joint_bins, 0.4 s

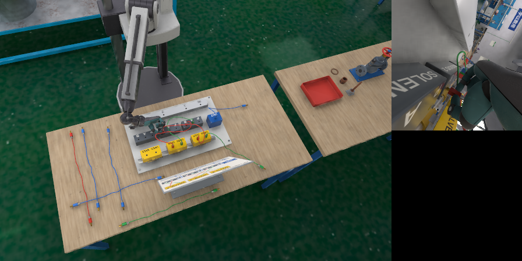R joints 26 70 183 -111 89 -14, 705 -86 882, 80 48 -34, -54 83 -10, 0, tips 17 35 105, 19 57 104, 7 32 71, -8 29 64, -17 31 57. Torso joints 708. Base. Camera 1343 -265 2276, -37 23 -90, 36 93 9

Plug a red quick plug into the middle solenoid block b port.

128 125 130 128 127 126 0 128 128 128 128 128 128 128 127 128 128 128 128 128 128 128 128 128 128 128
